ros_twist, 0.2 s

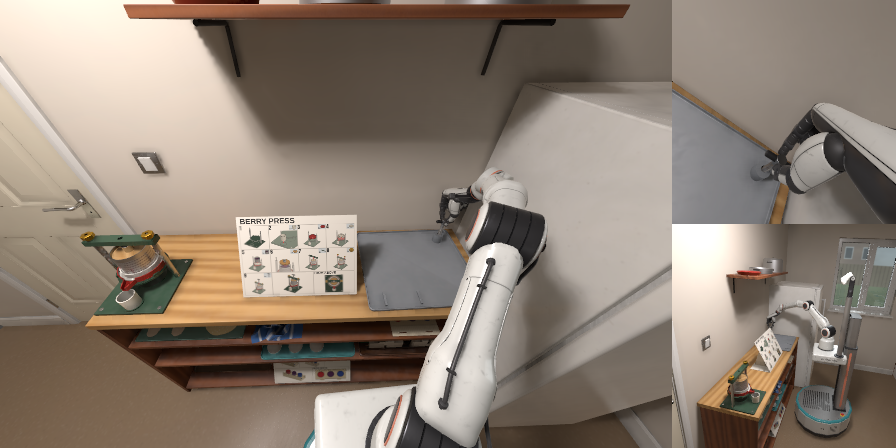R 753 -389 132, 0 0 -100, 100 -3 0, 5, tips 22 47 176, 22 85 177, 10 62 91, -14 59 81, -31 59 74. Base. Camera 27 147 775, 75 -7 -65, -9 -100 0

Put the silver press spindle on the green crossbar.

twist: {linear: {x: -0.004, y: 0.034, z: 0.183}, angular: {x: 0.00, y: 0.00, z: 0.00}}
gripper: {position: 0.000}
thumb: {thumb_x: 0.000, thumb_y: 0.000, thumb_z: 0.000}
index: {index_x: 0.000, index_y: 0.000, index_z: 0.000}
middle: {middle_x: 0.000, middle_y: 0.000, middle_z: 0.000}
ring: {ring_x: -0.001, ring_y: 0.005, ring_z: -0.008}
little: {little_x: 0.000, little_y: 0.000, little_z: 0.000}
cmd_vel: {linear: {x: 0.000, y: 0.000}, angular: {z: 0.00}}
